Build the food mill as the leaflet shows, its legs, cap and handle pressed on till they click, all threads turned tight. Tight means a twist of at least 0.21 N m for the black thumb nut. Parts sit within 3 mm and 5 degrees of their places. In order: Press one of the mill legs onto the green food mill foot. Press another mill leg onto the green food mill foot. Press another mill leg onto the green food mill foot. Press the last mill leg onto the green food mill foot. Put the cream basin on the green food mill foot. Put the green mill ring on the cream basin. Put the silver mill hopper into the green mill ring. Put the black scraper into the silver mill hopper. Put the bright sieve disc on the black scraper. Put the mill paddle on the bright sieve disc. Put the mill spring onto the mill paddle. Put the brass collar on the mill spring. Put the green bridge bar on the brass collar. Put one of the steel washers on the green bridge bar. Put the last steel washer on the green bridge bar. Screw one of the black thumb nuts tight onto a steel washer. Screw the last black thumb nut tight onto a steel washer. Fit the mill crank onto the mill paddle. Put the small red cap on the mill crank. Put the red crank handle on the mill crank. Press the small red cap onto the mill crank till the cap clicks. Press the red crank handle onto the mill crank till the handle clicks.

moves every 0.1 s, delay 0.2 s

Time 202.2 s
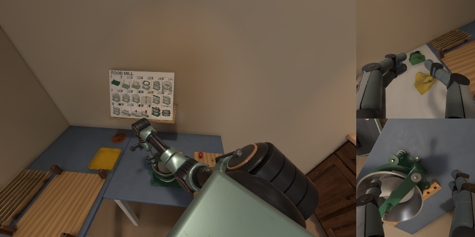C539 R456668370500600500438500579126t500425646i512574647m488573647e512620314 L354630237409534524536539585032t500525645i512476647m488476647e459630166 E452540

R512491492500486503500t500511500m500489500
R519489489499480504500t500509499i500490499m500489499
R529487489498474505500t500507500i500489500m500489500
R540487489497467505500t500506500i500489500m500489500
R547489491496463504500t500506500i500488500m500488500
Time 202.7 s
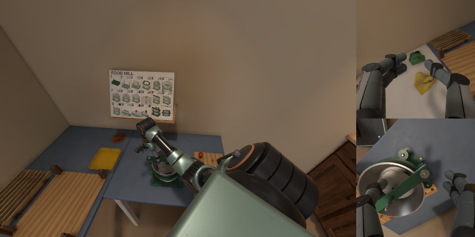C539 R464663365494600498417496556100t500440646i512557647m488556647e524623314 L354630237409534524536539585032t500525645i512476647m488476647e459630166 E452540

R552492493496461502500t500507500i500489500m500488500
R554495495496460501500t500507500i500489500m500488500
R554499497496461500500t500508500i500488500m500488500
R554503498496462500500t500508500i500488500m500488500
R553507499497462499500t500509500i500488500m500489500
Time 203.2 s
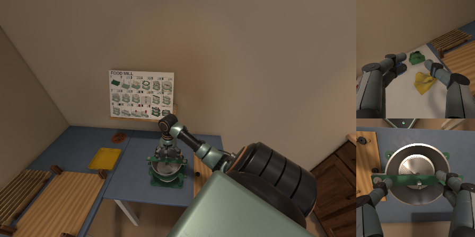C539 R491660362496599488401494488074t500450646i512541647m488540647e555617321 L353630237409534524536539585032t500525645i512476647m488476647e459630166 E452540

R552512499499462499500t500509500i500495500m500495500
R550518500500462500500t500509500i500495500m500496500
R547525501501463500500t500511500
R541531502502466501500t500501500m500498500
R534537503504470502500t500505499i500494499m500494499
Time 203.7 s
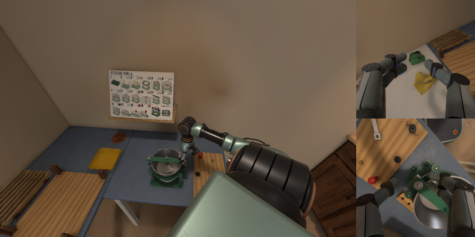C539 R519669362507599487433495426051t500463646i512531647m488530647e579602323 L353630238409534524536539585032t500525645i512476647m488476647e458630166 E452540

R528542504505473503500t500502500i500499500m500499500
R520546504504477504500t500508499i500496499m500496499
R514549504504481505500t500503500i500502500m500502500
R509543504504485505500t500503500
R506534503503489504500
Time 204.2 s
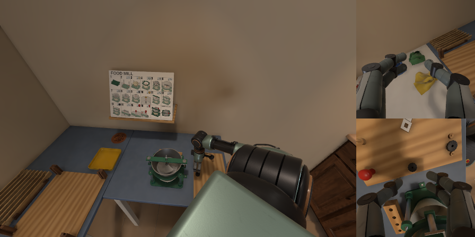C539 R532693365504600497475498403040t500469645i512527646m488526646e583606315 L353630238409534524536539585032t500525645i512476647m488476647e458630167 E452540

R502520501502493503500
hold
R500501499
hold
hold
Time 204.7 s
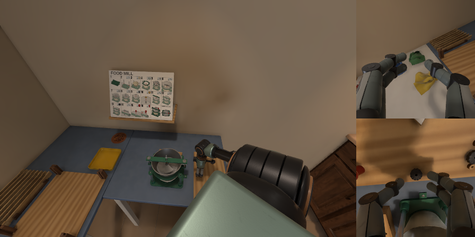C539 R534703366500600500487500401042t500470646i512529646m488528646e580610311 L353630238409534524536539585032t500525645i512476647m488476647e458630167 E452540

R499508499501501500500
R498517499
R497520499
R498517499t500504500i500496500m500496500
R499513499t500512500i500488500m500489500
R501508499t500512500m500489500
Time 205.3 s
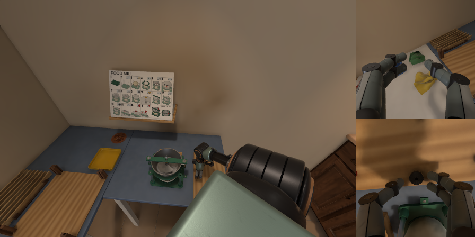C539 R533712366500600500486500401041t500471646i512528646m488528646e574616309 L353630238409534524536539585032t500525645i512476647m488476647e458630167 E452540

R501503499t500512500i500488500m500489500
Rt500502499i500499499m500499499
Rt500506497i500496498m500496498
Rt500511495i500493497m500493497
R500500499t500512495i500491497m500491497
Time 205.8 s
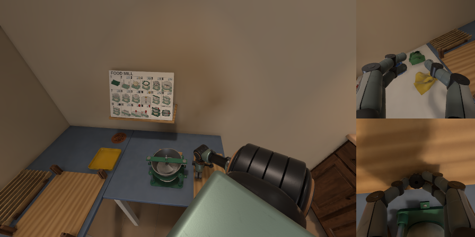C539 R533714366500600500486500401023t500480646i512520646m488520646e572617309 L353630238409534524536539585032t500525645i512476647m488476647e458630167 E452540

Rt500512495i500490497m500491497
Rt500511496
hold
R500497499
R500489500
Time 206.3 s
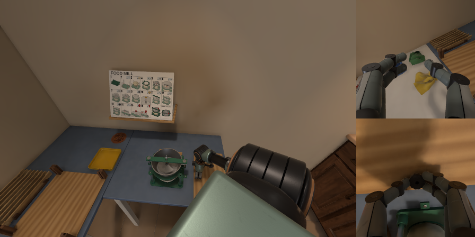C539 R533714366500600500486500401021t500482645i512519646m488519646e572617308 L353630238409534524536539585032t500525645i512476647m488476647e458630167 E452540

R500479502500499500500
R498467506500495500500
R495458510500492500500
R492452513500490500500
R489449514500489500500
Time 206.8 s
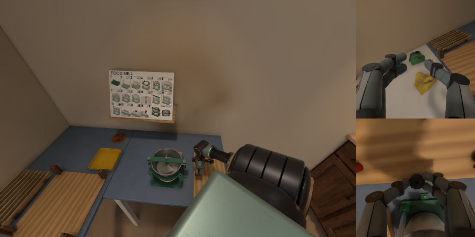C539 R532701369500600501492501400021t500482645i512519646m488519646e579611313 L353630238409534524536539585032t500525645i512476647m488476647e458630167 E452540

R483450513500488500500
R477451512500488500500
R471455509500489501500
R465458506500489501500
R461464503500489500500
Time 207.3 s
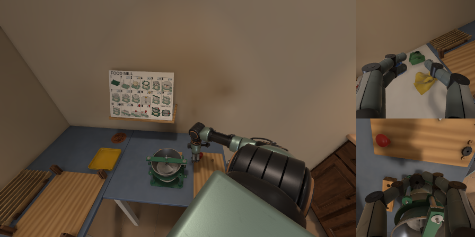C539 R521675376499600501514501401021t500482645i512519646m488519646e580601324 L353630238409534524536539585032t500525645i512476647m488476647e458630167 E452540

R456467502500489500500
R452472499500490501500
R451477497500491500500
R449481495500491500500
R449486494500492500500
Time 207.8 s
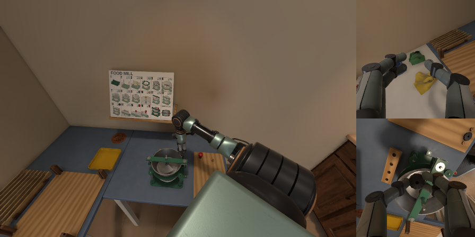C539 R496658377498600501533501406021t500482645i512519646m488519646e557613326 L353630238409534523536539585032t500525645i512476647m488476647e458630167 E452540

R447490492501492500500
R447494490501492500500
R447500488500493500500
R451505487500494499500
R462508489501495499500
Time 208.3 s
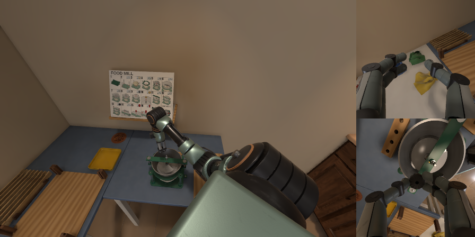C539 R468655373498600500547501412021t500482645i512519646m488519646e524619320 L354630237409534523536539585032t500525645i512476647m488476647e459630167 E452540

R473509491501496500500
R487505494500498500500
R497501498
hold
hold
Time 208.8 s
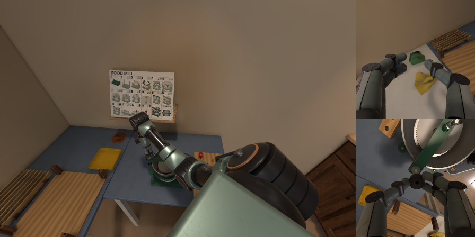C539 R455658370500600500552500415021t500482645i512519646m488519646e511619316 L354630237409534524536539585032t500525645i512476647m488476647e459630166 E452540

hold
hold
R501507500
R502515500
R503516500
R502513500
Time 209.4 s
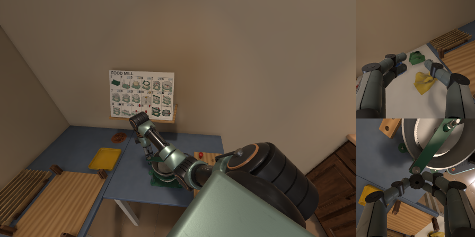C539 R455661370500600500552500414021t500482645i512519646m488519646e512619316 L354630237409534524536539585032t500525645i512476647m488476647e459630166 E452540

R501511500
R501508499
R501504499
hold
hold
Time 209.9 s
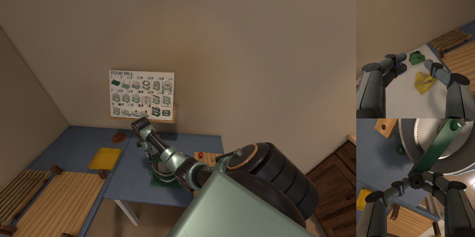C539 R456667370500600500552500414021t500482645i512519646m488519646e512620315 L354630237409534524536539585032t500525645i512476647m488476647e459630166 E452540

hold
R500500500
R500502500
R501502499
R501502499
hold
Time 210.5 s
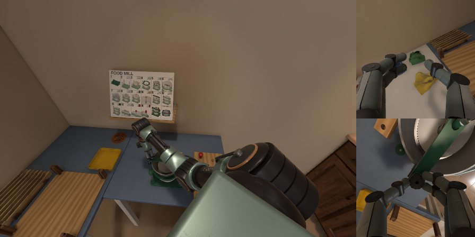C539 R456668370500600500552500414021t500482645i512519646m488519646e512620315 L354630237409534524536539585032t500525645i512476647m488476647e459630166 E452540

R501500500
hold
hold
R501500500500523500500t500514495i500487495m500488496
R501500500501546500500t500524489i500479492m500480493
R501500499501555500500t500530485i500475489m500475490
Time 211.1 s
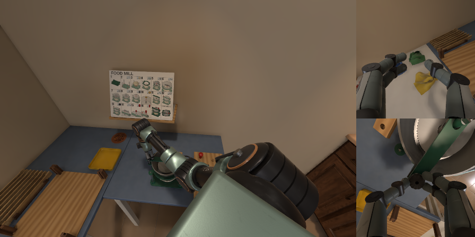C539 R456669370500600500540500408021t500482645i512519646m488519646e512620315 L354630238409534524536539585032t500525645i512476647m488476647e459630167 E452540

R501500499500556500500t500529484
R501500499500556501500i500475489
R501500499500556500500t500529485i500476489m500477490
R501500499500556500500
R501500499500556500500
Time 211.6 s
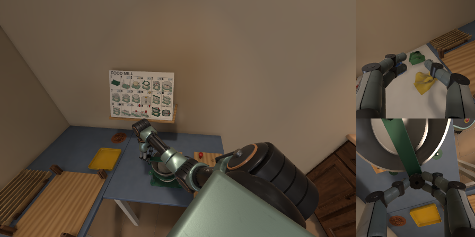C539 R456669370500600500441500419019t500482644i512518646m488518646e512620314 L354630238409534524536539585032t500525645i512476647m488476647e459630167 E452540

R501500499501556500500
R501500499501555500500
R500500499500555500500
R500500499500556500500
R500500499500556500500
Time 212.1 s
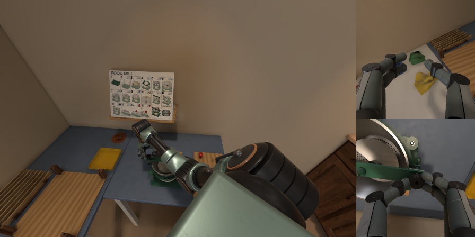C539 R456669370501600500401501510019t500482645i512518646m488518646e512620314 L354630238409534524536539585032t500525645i512476647m488476647e459630167 E452540

R500500499500555500500
R500500499500557500500
R500500500500556500500
R499500500500556500500
R500500500500555500500
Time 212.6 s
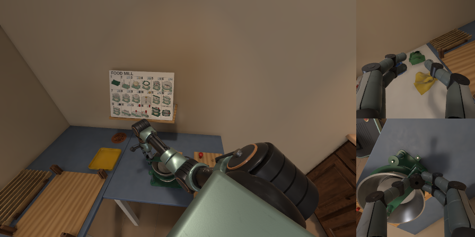C539 R456669369501600499460501592019t500482645i512518645m488518646e512620314 L354630238409534524536539585032t500525645i512476647m488476647e459630167 E452540

R500500500501556500500
R500500500500555500500
R500500500500555500500
R500500501500557500500
R500500501500556500500
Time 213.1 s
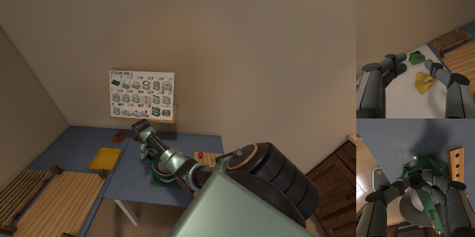C539 R456669369500600499559501581019t500482645i512518645m488518646e512620314 L354630238409534524536539585032t500525645i512476647m488476647e459630167 E452540

R500500501500555500500
R501500501500556500500
R501500501501555500500
R501500500501554500500
R501500500500544500500
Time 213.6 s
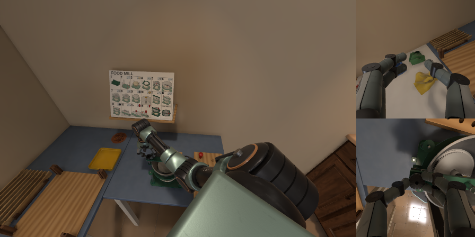C539 R455669370500600500599500489019t500482645i512518645m488518646e512620315 L354630238409534524536539585032t500525645i512476647m488476647e459630167 E452540

R501500500500527500500t500526487i500478491m500479491
R501500500500509500500t500512495i500490497m500490497
R501500499500494500500t500499500i500501500m500500501
R501500499500475500500t500498500i500502500m500502500
R500500499500456500500t500497500i500503500m500503500
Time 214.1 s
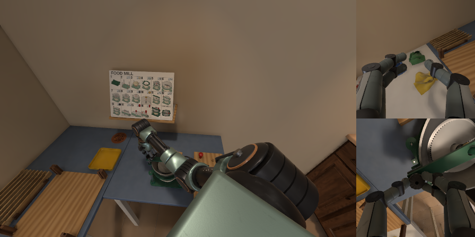C539 R455669370500600500587500451021t500481645i512519646m488519646e512620315 L354630238409534524536539585032t500525645i512476647m488476647e459630167 E452540

R501500499500446500500t500497500i500503500m500504500
R501499499500444501500t500494500i500505500m500506500
R501499499500443500500m500506500
R501499499500444500500m500503500
R501499498500444500500
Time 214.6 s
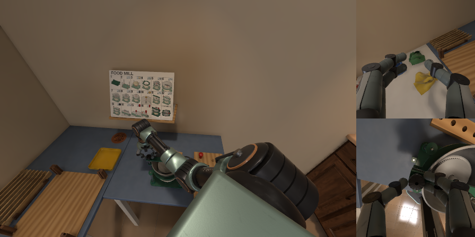C539 R456669370500600500590500543033t500475645i512524646m488525646e512620314 L354630237409534524536539585032t500525645i512476647m488476647e459630166 E452540

R502499498500443500500
R502499499500443500500
R501499500500444500500t500499501i500501501
R501499500500443500500
R501499499499443500500
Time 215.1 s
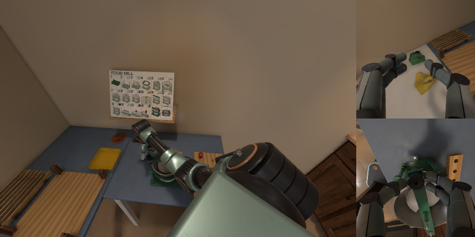C539 R456669370500600500507500600036t500473645i512526646m488526646e512620314 L354630237409534524536539585032t500525645i512476647m488476647e459630166 E452540

R502499499499444500500
R502499500500443500500
R501499500500443500500
R501499500500444500500
R501499500500443500500
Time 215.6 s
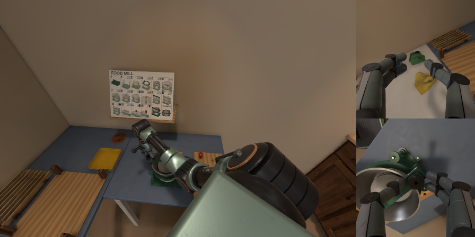C539 R456669370501600500416501555037t500472646i512527647m488526646e512620314 L354630237409534524536539585032t500525645i512476647m488476647e459630166 E452540

R501499500500444500500
R500499500500443500500
R500499499500444500500
R501499499500443500500
R501499500500443500500
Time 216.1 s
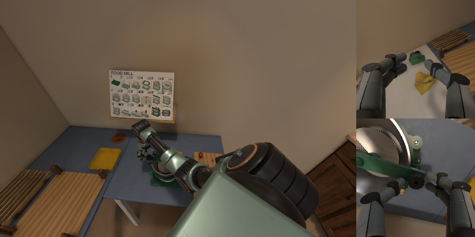C539 R456669370501600501412501453037t500472646i512527647m488526646e512620314 L354630237409534524536539585032t500525645i512476647m488476647e459630166 E452540

R501499500500444500500
R500499499499443500500
R500499499500443500500
R500498500500443500500t500506500i500494500m500492501
R501499499500443500500m500490501
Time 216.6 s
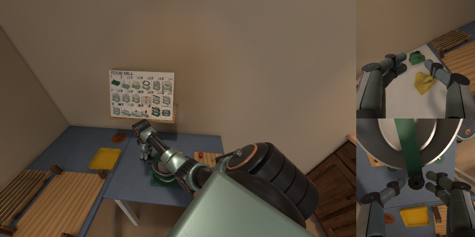C539 R456669370500600501498501400037t500472646i512527647m488526646e512620314 L354630237409534524536539585032t500525645i512476647m488476647e459630166 E452540

R501499499500455500500m500495500
R501499499500477500500t500506500i500494500m500495500
Rt500503499i500497499m500496499
Rt500512495i500491496m500489496
Rt500518492i500487495m500484494
